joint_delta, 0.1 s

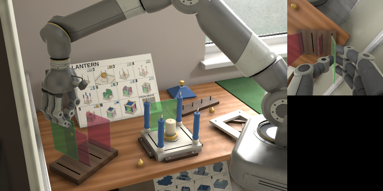R joints -2 41 19 74 -31 77 -82, 699 176 236, 1 7 -100, 16 98 7, 0, tips 0 -13 175, 30 8 178, 0 8 178, -30 9 177. Torso joints 776. Base. Camera 22 922 793, 41 -80 -44, -89 -45 -1

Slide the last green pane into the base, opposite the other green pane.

R500464494481491570494500t500518491i500490496m500489495r500492497 B500500500
